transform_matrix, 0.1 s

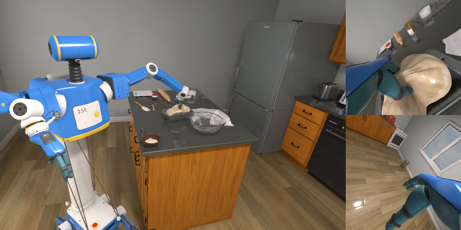R 460 -333 299, 0 0 -100, 100 0 0, 96, tips 15 -12 123, 21 106 124, 4 106 125. L 184 811 83, 1 1 -100, 89 -46 1, 17, tips 19 -29 124, 21 -58 126, 4 -63 126. Base. Camera 1081 -566 780, -52 75 -42, 81 59 6
right matrix: 0.001 1.000 -0.001 0.460 1.000 -0.001 0.002 -0.333 0.002 -0.001 -1.000 0.299; gripper: 0.096; thumb: 0.015 -0.012 0.123; index: 0.021 0.106 0.124; middle: 0.004 0.106 0.125
left matrix: 0.458 0.889 0.013 0.184 0.889 -0.458 0.011 0.811 0.016 0.007 -1.000 0.083; gripper: 0.017; thumb: 0.019 -0.029 0.124; index: 0.021 -0.058 0.126; middle: 0.004 -0.063 0.126
base: 0.000 0.000 0.000

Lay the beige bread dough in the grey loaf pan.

right matrix: 0.001 1.000 -0.002 0.462 1.000 -0.001 0.000 -0.331 0.000 -0.002 -1.000 0.299
left matrix: 0.459 0.888 0.007 0.187 0.888 -0.459 0.000 0.806 0.003 0.006 -1.000 0.061; gripper: 0.001; thumb: 0.020 -0.066 0.107; index: 0.019 -0.031 0.113; middle: 0.005 -0.047 0.119
